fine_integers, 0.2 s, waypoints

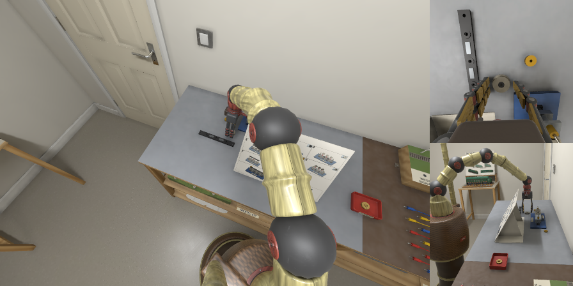R 509 559 30, -1 0 -100, 94 33 -1, 59. Base. Camera 27 245 885, 36 33 -87, 68 -73 0
50863,55929,2988,-18178,-25583,83,5896,0,0,0

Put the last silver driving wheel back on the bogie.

50827,55907,2470,-18178,-25582,87,3497,1,-1,0
